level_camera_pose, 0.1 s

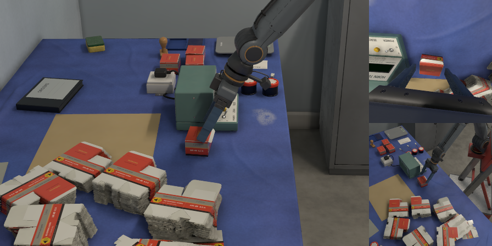R 27 827 1487, -44 90 8, -19 -1 -98, 96. Camera 896, -2 48 88, 100 4 0
R507707622456590508481499402096

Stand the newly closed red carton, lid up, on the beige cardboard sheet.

R505711622456590508481499402093
